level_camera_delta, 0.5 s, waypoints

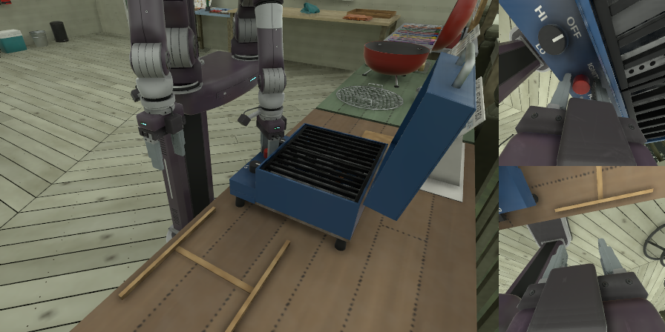R -192 378 595, 0 100 1, -53 1 -85, 60. L 59 477 773, 0 100 0, 35 0 -94, 42. Base. Camera 594, 0 56 83, 100 0 0

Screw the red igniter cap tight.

L500500499500506500458 B500500500
